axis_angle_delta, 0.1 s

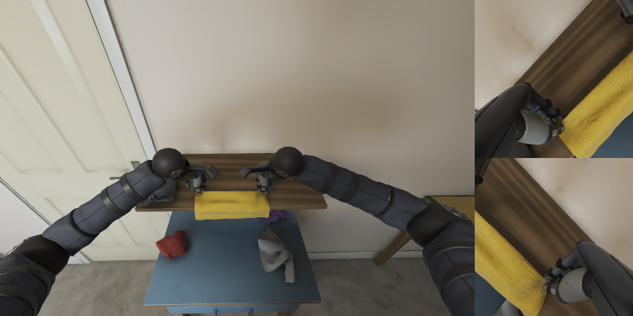R 569 -85 1164, -2 -1 -100, 98 22 -3, 0, tips 15 37 125, 22 51 126, 4 49 126, -13 47 121, -28 49 109. L 566 127 1164, -2 1 -100, -98 20 2, 0, tips 16 -39 125, 23 -52 126, 4 -47 125, -13 -47 121, -28 -48 110. Base. Head 0 38. Camera 137 0 1638, 79 0 -62, 0 -100 0

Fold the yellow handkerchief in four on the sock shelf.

right position: 1.7 0.0 -0.3; rotation: -0.15 0.99 0.05 0.4; thumb: 0.1 1.5 -0.5; index: -0.1 -0.9 -0.3; middle: 0.1 -0.5 -0.2; little: 0.0 0.1 0.0
left position: 1.7 0.0 -0.3; rotation: 0.19 0.97 -0.16 0.4; gripper: 0.0; thumb: 0.0 -1.4 -0.5; index: -0.2 1.0 -0.4; middle: 0.1 0.3 -0.2; ring: 0.0 0.0 0.0; little: 0.0 0.0 0.0
base: 0.0 0.0 0.0
head: 0.1 -0.1
